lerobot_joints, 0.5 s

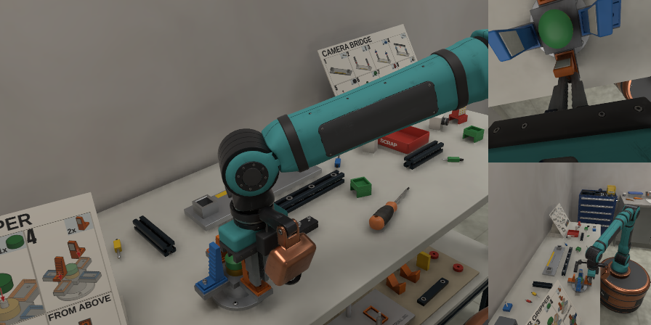R joints -63 11 95 0 74 -119, 380 623 83, 0 0 -100, 3 -100 0, 8. Camera -116 944 620, 75 -47 -47, -57 -81 -9
{"j1.pos": -62.9, "j2.pos": 10.9, "j3.pos": 94.8, "j4.pos": 0.0, "j5.pos": 74.2, "j6.pos": -118.8, "grip.pos": 7}

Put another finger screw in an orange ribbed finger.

{"j1.pos": -62.9, "j2.pos": 11.1, "j3.pos": 95.7, "j4.pos": 0.0, "j5.pos": 73.1, "j6.pos": -118.8, "grip.pos": 0}
